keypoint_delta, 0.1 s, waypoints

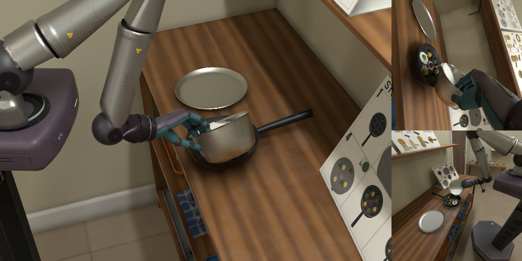R -66 988 1197, 68 73 -12, 49 -33 81, 0, tips 16 41 124, 22 53 125, 4 54 125, -12 58 121, -27 69 109. Camera 1120, -5 62 78, 100 7 0

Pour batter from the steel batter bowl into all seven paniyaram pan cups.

R499499494501500498505496505t499532483i498480491m500494496r500495498l500495500
